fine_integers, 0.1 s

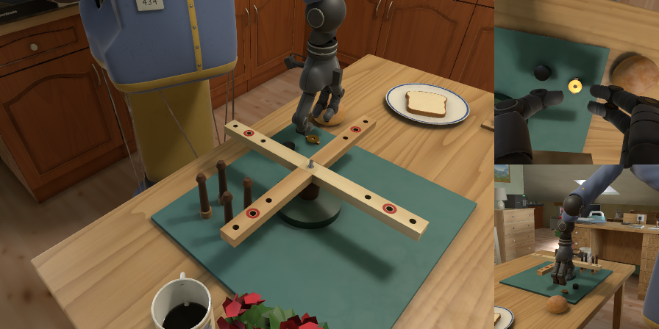R 542 227 66, -2 4 -100, -48 88 4, 39, tips 0 -32 159, 15 30 160, -15 29 160. Camera 1164 -198 577, -70 28 -65, 39 92 -2
54183,22708,6577,7777,-30348,-625,3924,0,-3224,15884,1517,2986,16027,-1517,2913,16017

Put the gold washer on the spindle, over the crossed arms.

54185,22683,5277,7782,-30359,-663,3842,0,-3150,15874,1517,2979,16037,-1517,2941,16030
